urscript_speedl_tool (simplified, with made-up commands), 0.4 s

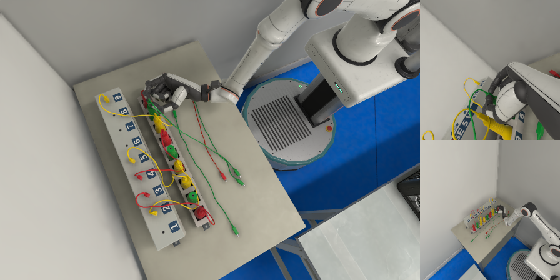R -160 762 372, -77 10 -63, -63 -2 78, 0, tips 26 53 154, 27 80 156, 9 64 89, -14 61 79, -31 59 72. Base. Camera 891, 7 95 31, 100 -7 0

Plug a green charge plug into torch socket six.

speedl(in_tool([0.004, 0.003, 0.005, 0.00, -0.17, 0.13]), a=5)
rq_move(255)
set_thumb([0.000, 0.000, 0.000])
set_index([0.002, -0.003, -0.003])
set_middle([0.000, 0.000, 0.000])
set_ring([0.000, 0.000, 0.000])
set_little([0.000, 0.000, 0.000])
set_base([0.000, 0.000, 0.000])
